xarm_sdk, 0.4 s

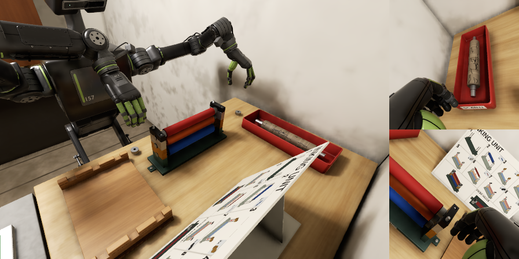R 371 7 993, -1 2 -100, 99 14 0, 55, tips 15 13 125, 21 82 125, 4 83 125, -12 83 122, -28 84 109. L 428 460 1003, -1 -2 -100, -88 -48 1, 50, tips 15 -15 124, 21 -80 125, 4 -81 125, -12 -80 122, -27 -81 109. Base. Camera 867 -193 1321, -59 55 -60, 67 75 3
right.set_servo_cartesian([370.6, 6.9, 993.4, -179.8, -1.1, 98.1])
right.set_gripper_position(484)
right.move_thumb(15.1, 12.7, 124.6)
right.move_index(20.8, 82.0, 125.3)
right.move_middle(3.8, 82.7, 125.0)
right.move_ring(-12.4, 82.6, 121.8)
right.move_little(-27.6, 84.3, 109.3)
left.set_servo_cartesian([428.3, 460.0, 1002.7, 179.2, -0.8, -61.4])
left.set_gripper_position(446)
left.move_thumb(15.3, -15.2, 124.4)
left.move_index(20.6, -79.9, 125.3)
left.move_middle(4.3, -81.2, 125.2)
left.move_ring(-12.3, -80.0, 122.0)
left.move_little(-27.0, -81.3, 109.1)
base.move(0.0, 0.0, 0.0)

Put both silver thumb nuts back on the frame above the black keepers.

right.set_servo_cartesian([340.9, -1.6, 921.8, -180.0, -0.2, 110.9])
right.set_gripper_position(403)
right.move_thumb(15.3, 17.9, 124.3)
right.move_index(20.8, 77.6, 125.3)
right.move_middle(3.8, 78.7, 125.0)
right.move_ring(-12.5, 77.3, 121.8)
right.move_little(-27.2, 78.2, 108.9)
left.set_servo_cartesian([418.7, 511.4, 937.7, 179.5, 0.2, -49.7])
left.set_gripper_position(369)
left.move_thumb(15.3, -20.1, 124.2)
left.move_index(20.6, -75.0, 125.3)
left.move_middle(4.3, -76.6, 125.2)
left.move_ring(-12.3, -75.5, 121.6)
left.move_little(-27.0, -77.7, 109.1)
